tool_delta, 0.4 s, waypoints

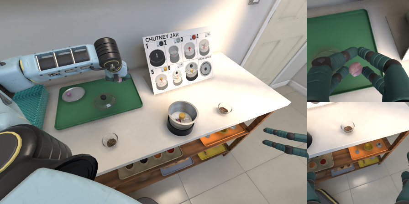R 410 360 192, -3 64 76, 100 0 4, 112, tips 19 -79 123, 19 79 123, -19 79 123, -19 -79 123. L -154 379 500, -9 81 58, 99 0 15, 0, tips 19 6 131, 19 -7 130, -19 -23 131, -19 14 131. Base. Head 32 48. Camera 546, 0 74 67, 100 0 0

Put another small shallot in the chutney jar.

R500500500t501500500i500500500m500500500r500500500 L426649438460500554500t500497499i500504499m500506499r500494498 B500500500 E499500
